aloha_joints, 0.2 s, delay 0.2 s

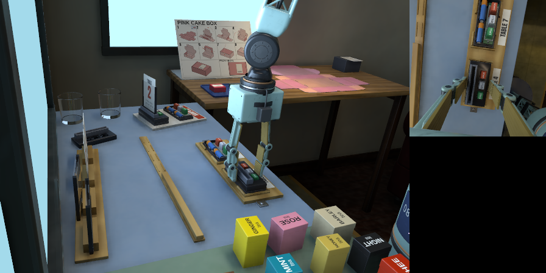R joints 13 35 132 0 13 58, 580 -122 912, 0 0 -100, -94 -33 0, 71. Torso joints 163. Base. Camera 771 754 1402, -7 -91 -41, -100 5 7
[0.219, 0.612, 2.295, -0.001, 0.233, 1.017, 0.40, 0.163, 0.000, 0.000, 0.000]

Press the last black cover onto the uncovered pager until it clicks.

[0.221, 0.565, 2.281, 0.000, 0.294, 1.006, 0.44, 0.163, 0.000, 0.000, 0.000]
